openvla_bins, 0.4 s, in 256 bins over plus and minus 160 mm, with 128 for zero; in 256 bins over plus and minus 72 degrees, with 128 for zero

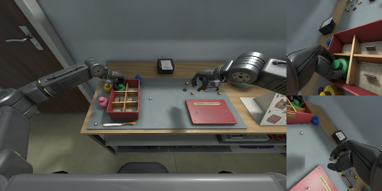R 260 -42 498, 0 61 79, -34 -74 57, 19, tips 12 24 105, 20 55 106, 6 55 106, -9 34 55, -18 33 50. L -142 -63 639, 1 63 78, -71 56 -44, 23, tips 13 -14 104, 12 -64 105, 5 -36 61, -8 -34 52, -18 -33 48. Base. Head 0 52. Camera 1311, 0 -61 -79

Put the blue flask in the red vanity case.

128 128 128 128 128 128 61 128 128 128 128 128 128 128 128 128 128 128 128 128 128 128 128 125 125 128 128 128 74 128 128 128 128 128 128 128 128 128 128 128 129 128 128 128 128 128 128 128 128
